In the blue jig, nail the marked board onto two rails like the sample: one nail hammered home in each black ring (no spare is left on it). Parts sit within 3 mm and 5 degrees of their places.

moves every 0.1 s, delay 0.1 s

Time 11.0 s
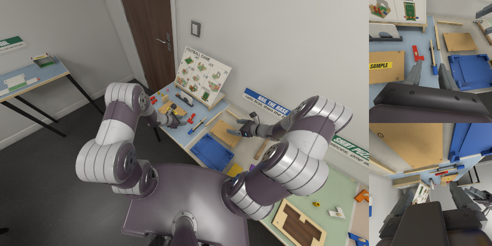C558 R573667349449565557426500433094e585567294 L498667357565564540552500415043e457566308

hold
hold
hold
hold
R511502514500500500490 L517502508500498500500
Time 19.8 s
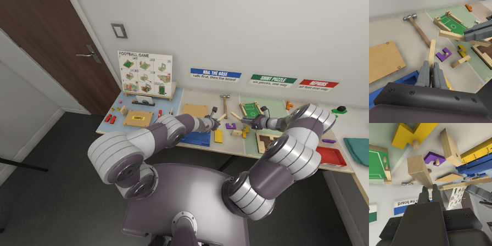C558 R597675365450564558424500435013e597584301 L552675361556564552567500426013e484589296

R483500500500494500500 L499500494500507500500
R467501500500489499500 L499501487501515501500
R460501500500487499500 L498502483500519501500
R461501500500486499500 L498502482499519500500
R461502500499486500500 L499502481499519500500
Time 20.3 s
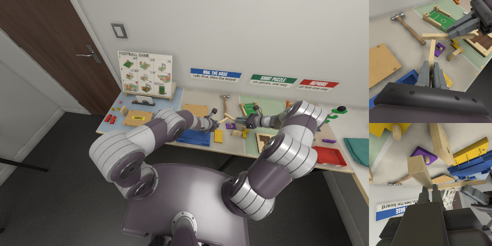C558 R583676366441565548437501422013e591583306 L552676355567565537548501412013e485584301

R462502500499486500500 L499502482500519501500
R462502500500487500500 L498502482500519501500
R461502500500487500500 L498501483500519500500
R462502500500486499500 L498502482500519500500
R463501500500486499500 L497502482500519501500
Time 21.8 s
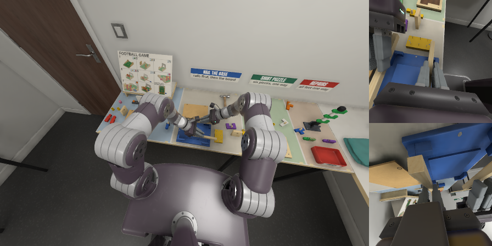C558 R523684369427567513482500402013e559589322 L522683337574566486482500402013e469583316

R478504502 L467504501
L488501500
hold
R501499499
hold
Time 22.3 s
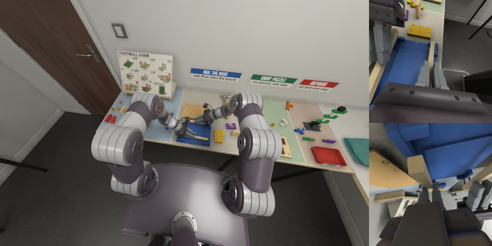C558 R517685370427567514482500402013e556590323 L513684338573567486482500402013e464583317

hold
R500507499500500498500 L501508498500500499500
R500514499500500497500 L502516497
R498512499 L504514498500500499500
R496507500 L504508498500500499500
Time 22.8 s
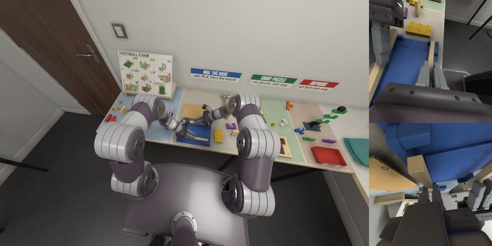C558 R517689370429569513482500402013e555593323 L515689337574566486482500402013e465587318

R497506500501500503500 L502506498500500496500
R500507500501500506500 L501508497499500493500
R502506501501500506500 L501506496499501494500
R502503503 L501504494
R502502502 L501503494
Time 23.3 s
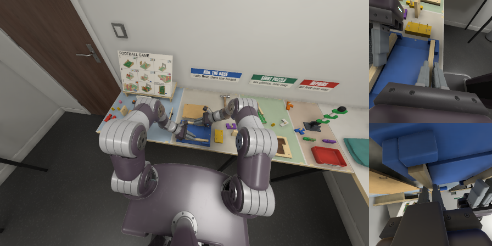C558 R517693371424564514482500402013e557599324 L514692336578560485481500402013e464593320

R502502501 L502504496500500500500
R501504501 L502506496
R501504501 L502506496
R501502501
hold
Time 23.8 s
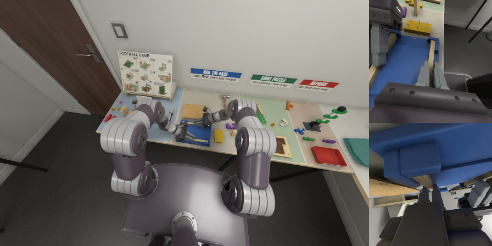C558 R517694371424564514482500402013e557601325 L514694337578560486482501402013e464594321

hold
L501501497
R500500500500501500516 L500500498499500500516
hold
hold
hold
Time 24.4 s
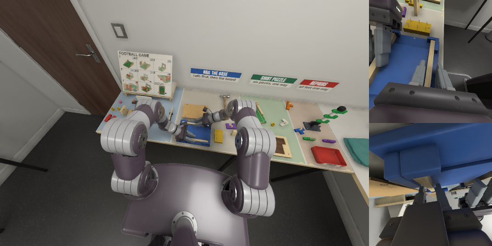C558 R517695371424564514481499402029e557601325 L514694336578560485482500402029e464595321

hold
hold
R501480499500499499500 L498480502500500501500
R504464499500499497503 L495463505501500503503
R511468499500499492500 L487468515501499509500
R518484498499498487506 L479484526502499514503
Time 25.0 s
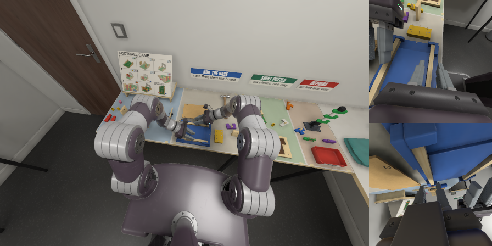C558 R519685371428568514482501402029e557590323 L512684340575565487482500402032e463584318

R524494500497498484500 L474494535502498517500
R527498501497497483510 L472498539502498518504
R528499500497497482500 L471499540502498519500
R528498498497497481503 L470498539503497520503
R528498498498498482500 L470498537503497520500
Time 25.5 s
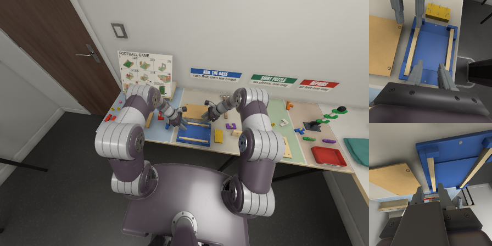C558 R532683371451587507487500401042e556582321 L497683359551586491486499401042e462578322

R528498499498498482504 L470498538503497520504
R528498499497497481500 L471498538503498519500
R527497500498497482500 L472498536503498518500
R517498499499499489500 L482498523503498512500
R507498499 L493498508
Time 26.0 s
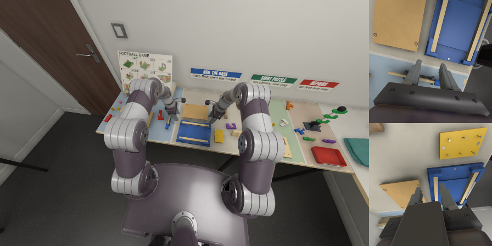C558 R545682371476597503490500400046e555577320 L484683377524597497489499401046e463578328

R502499498500500498500 L499498500501500502500
R500499499
hold
hold
hold
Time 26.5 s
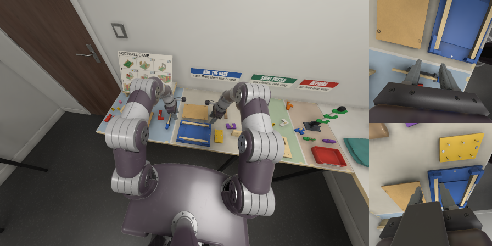C558 R545682371478598503490501400046e554577320 L484682377522598497489500401046e464578328

hold
R501499498
hold
hold
R500500499
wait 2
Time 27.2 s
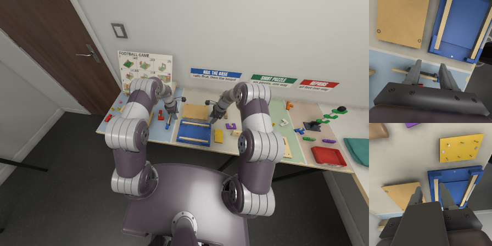C558 R546682371478598503490501400046e554577320 L484682377522598497489500401046e464578328

B504500499
B515501498
L501500500 B529502496
B541503494
B548504493
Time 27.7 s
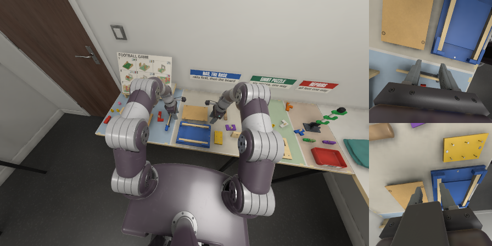C558 R546682372478598503490501400046e555578325 L484682378522598498489500401046e464578333

B548504493
B540503494
B527502496
B512500499
hold
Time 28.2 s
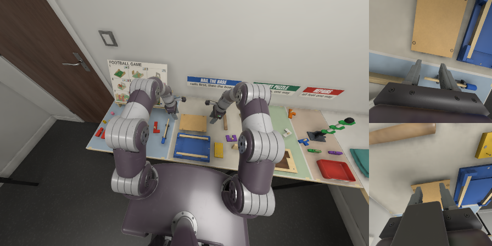C558 R546683369478598502490500400046e554577318 L484683375522598497489499401046e463577326

hold
hold
R500501502
hold
hold
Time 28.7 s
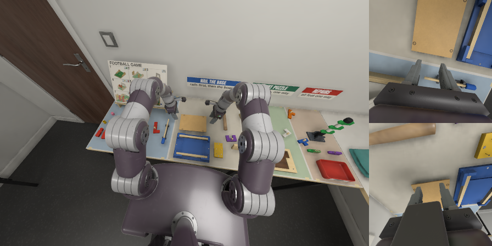C558 R546682371478598503490500400046e554577320 L484682377522598497489500401046e464578328

hold
R498514500500501500500 L501515497
R496529502 L501531497500501500500
R496534503500501500500 L502537498
R496531502500502500500 L502534498
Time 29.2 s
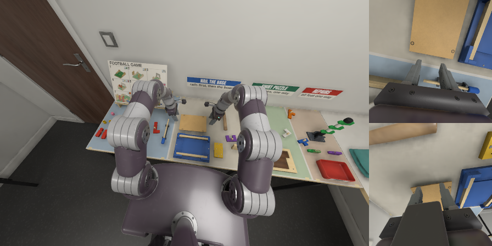C558 R545690372478598502489500401046e554585324 L484691377522598497489499401046e464585332

R497525499 L502527498
R497518498 L502520497
R497509499 L502511498501501500500
R496502500 L504503499
R496500500 L505499499
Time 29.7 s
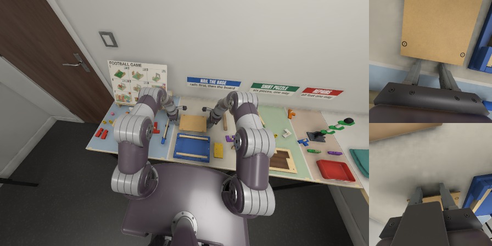C558 R543700372478598503488500401046e553591326 L486702376522598497488500401046e466592333

R496499500 L504498499
L503499499
hold
L502499498
L502499498500500499500
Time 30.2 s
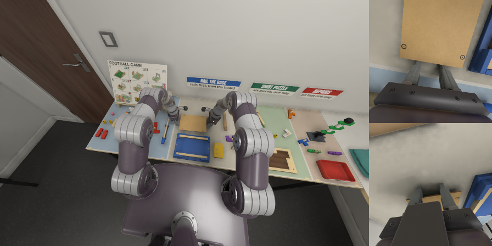C558 R542700372479598503488500401046e552591326 L487702376521598497488500401046e466592333

hold
hold
R497489499 L502488499
R497478499 L502478498
R497475496 L502475495
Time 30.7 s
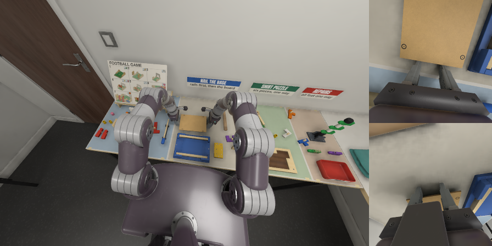C558 R542698372479598503488500401046e552588324 L486699376522598498488500401046e466589332

R498479491 L502479490
R498486482 L502486482
R497492474 L502493474
R497496468 L502497468
R497498465500501501500 L502498466
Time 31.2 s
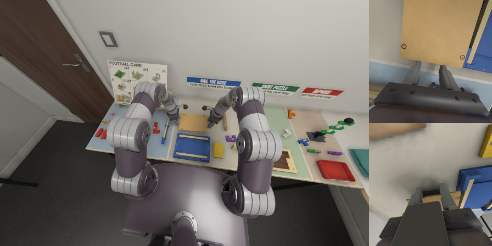C558 R542690364479598503488501401046e552578320 L486692368522598498488500401046e466580326

R496499464 L501499465499501499500
R496499464 L501499465
R497499464 L502499465499501500500
R497499465 L502499465
R497499465499501501500 L502499464
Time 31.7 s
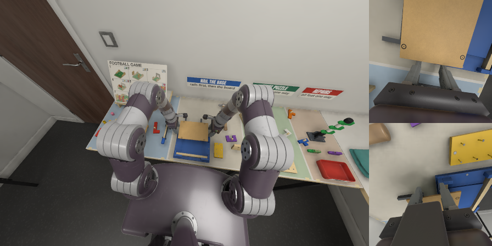C558 R542690346479598504487501401046e552572313 L486692351521598497487500401046e466574318

R496499467 L502499467500501499500
R497499479 L502500479
R497499491 L502500491
L502500498499500499500
R497499500500500501500 L502499499
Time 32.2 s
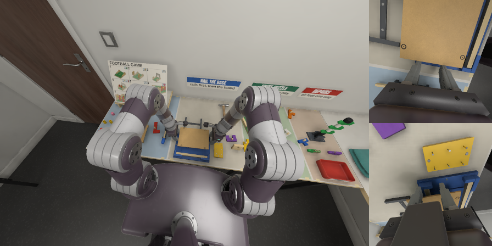C558 R541690336479598503486500401046e552570309 L486692340521598497486500401046e466572314

hold
hold
hold
hold
R496503492 L502502492
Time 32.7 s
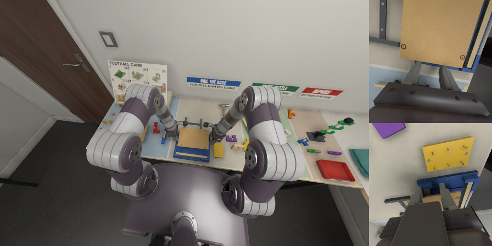C558 R541690335479598503486500401046e552570309 L485692340521598497486500401046e466572314

R495506485 L500504484
R494506481 L500505480
R494506480 L500506480
R493507480 L499506481
R493507482 L500505483
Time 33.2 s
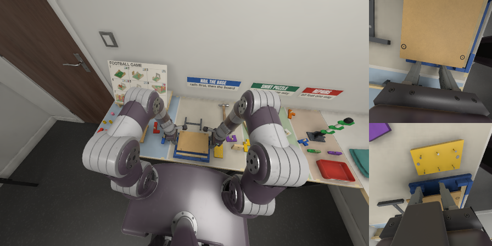C558 R540694328479598503486500401046e551572305 L484695333521598497486500401046e466574310

R495505488500500502500 L501504489
R496506494 L502504495
R496503499 L503503499
R496503499 L502503499
R496503499 L502502499
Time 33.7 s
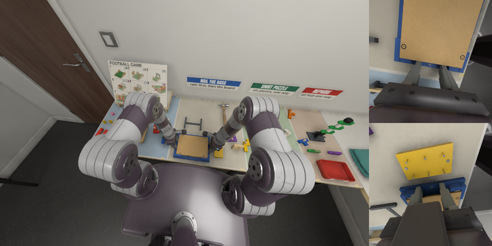C558 R539696324479598503486500401046e551574303 L483697329521598497486500401046e465575309

R497502499 L503502499
R497501499
R498500499 L502500499
R502500498 L497500500
R507497498 L492497500
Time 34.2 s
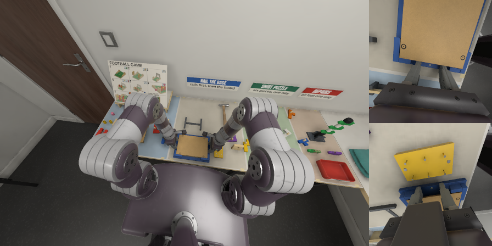C558 R539698324478598503486500401046e551575303 L483698329522598497486500401046e465576309

R509479499 L491479500
R507464499 L493464500
R504471498 L496471499
hold
L500498500
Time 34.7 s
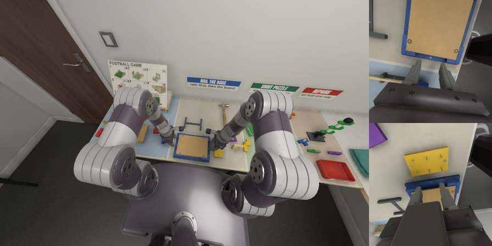C558 R543687324478597504486501401046e554566301 L480688330522597497486500401046e462567307

hold
hold
hold
B499500500
B490499500
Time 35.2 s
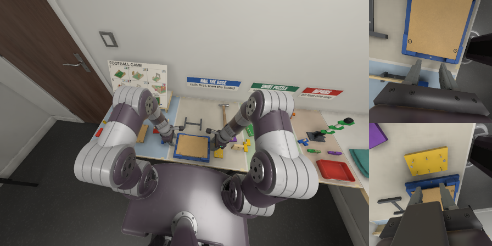C558 R543687323478597503486500401046e554566300 L480688330522597497486500401046e462567306

B475499500
B461498500
B454498500
B458497500
R500500501 B469498500
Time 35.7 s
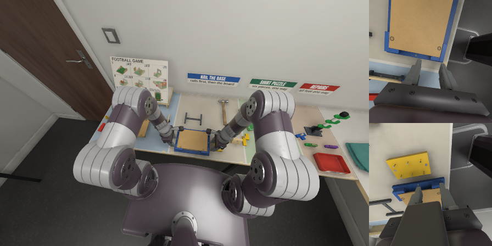C558 R543687323478597504486501401046e553566299 L480688329522597497486500401046e462567305

B485499500
hold
hold
hold
hold
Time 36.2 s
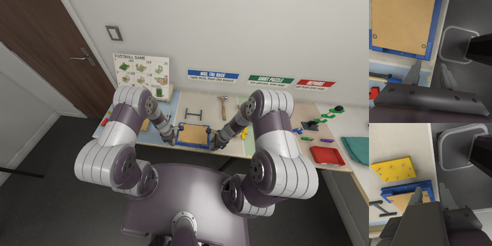C558 R543688323478597503486500401046e553566299 L480688329522597497486500401046e462567305

hold
hold
L500500500
hold
hold
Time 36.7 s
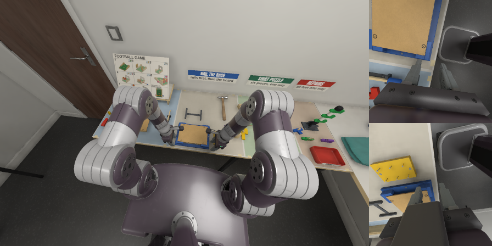C558 R543687323478597503486500401046e553566300 L480688330522597497486500401046e462567306

hold
R507480498
R515460498
R518452497
R517455496
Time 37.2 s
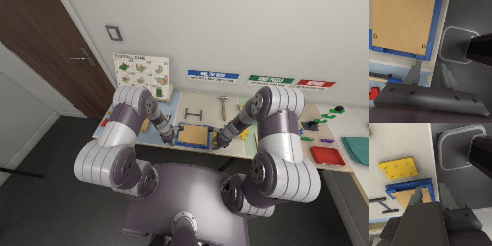C558 R546677323477597504486501401046e556555294 L480688330522597497486500401046e462567306

R511471497
hold
hold
hold
hold
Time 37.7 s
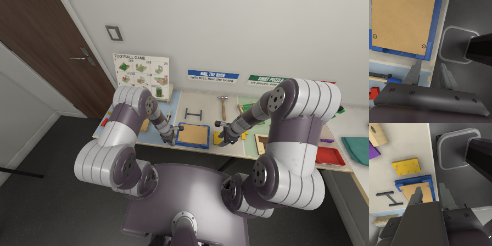C558 R550667322477597504486500401046e557550290 L480688330522597497486500401046e462567306

hold
R500499500
R500499503501503500500
R500499509502508500500
R500499516504514501500
R502499523505520501500
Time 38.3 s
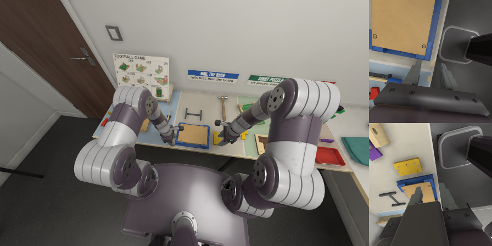C558 R550667325478597507478502402046e557550291 L480688330522597497486500401046e462567306

R505498529506526502500
R509497534507532502500e502503506
R515497537507537502500e502503508
R521496538507542502500e502504508
R525496536507546503500e501505506
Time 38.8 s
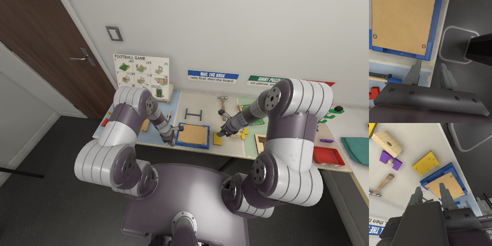C558 R555667342484595529430510430046e558553294 L480689330522597497486500401046e462568307

R529495532506550504500e500505506
R531495528505554504500e499506507
R530496522504557506500e497506508
R526497516504559508500e495506509
R518498507502560510500e494506508
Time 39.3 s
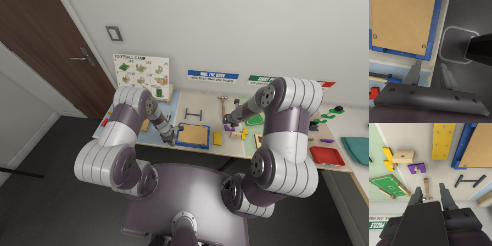C558 R570666357510591540402503518046e557555299 L480689330522597497486500401046e462568306

R508500501500559511500e492506508
R498501496499557512500
R489503492498554514500
R480504491497550515500
R473504491496544515500
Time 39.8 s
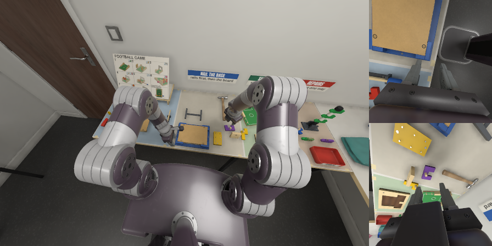C558 R571667356521596519467488594046e553557304 L480688330522597497486500401046e462567306

R469503492495538514500
R468501493495533513500e494505505
R471499495495526511500e495505503
R476499496496520510500e497504503
R483499497497513507500e498502503
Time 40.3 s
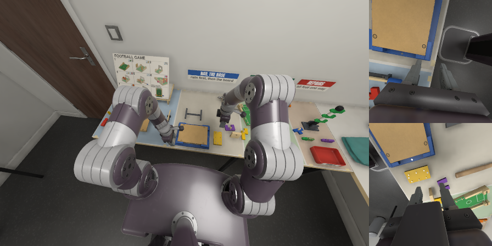C558 R555667353505600502530496595046e550558306 L480688329522597497486500401046e462566306

R490499499499507504500e499501502
Re500501501
R500499499500500501500
hold
hold
